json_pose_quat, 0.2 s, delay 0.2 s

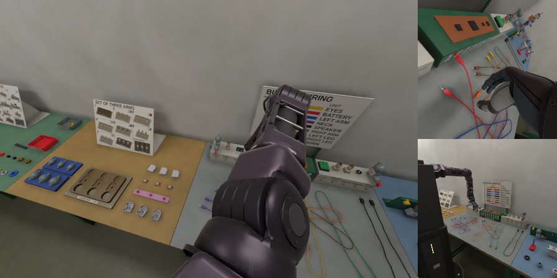R 72 -539 122, 7 24 -97, -91 -37 -16, 23, tips 12 21 105, 20 57 106, 6 57 105, -9 34 55, -18 32 50. Base. Head -60 46. Camera 91 -74 793, 35 -60 -72, -87 -50 0
{"arm": {"position": [0.072, -0.539, 0.122], "rotation": [0.122, -0.828, 0.546, 0.039], "gripper": 0.023, "thumb": [0.012, 0.021, 0.105], "index": [0.020, 0.057, 0.106], "middle": [0.006, 0.057, 0.105], "ring": [-0.009, 0.034, 0.055], "little": [-0.018, 0.032, 0.050]}, "base": [0.000, 0.000, 0.000], "head": [-1.046, 0.804]}

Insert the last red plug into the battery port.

{"arm": {"position": [0.101, -0.539, 0.079], "rotation": [-0.023, -0.853, 0.519, -0.042], "thumb": [0.013, 0.021, 0.105], "middle": [0.006, 0.058, 0.105]}, "head": [-1.044, 0.805]}
